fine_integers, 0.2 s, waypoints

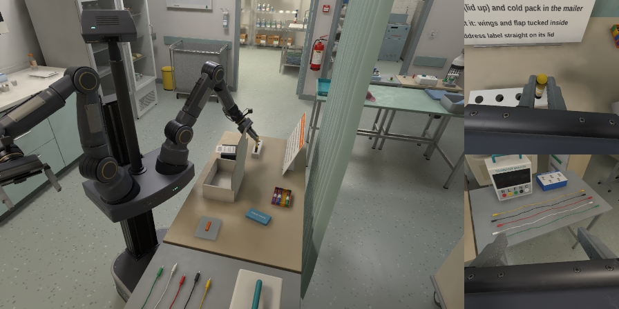R 234 -446 1228, 85 2 -53, 11 -99 12, 110. L 201 656 957, 70 25 -67, 33 -94 0, 16. Base. Camera 1036 -528 1771, -55 64 -55, 75 66 3
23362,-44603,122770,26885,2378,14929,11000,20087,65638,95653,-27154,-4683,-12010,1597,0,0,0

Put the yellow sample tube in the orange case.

23368,-44598,122771,26899,2377,14923,11000,22711,65307,97908,-27748,-3550,-11983,0,1,-2,0
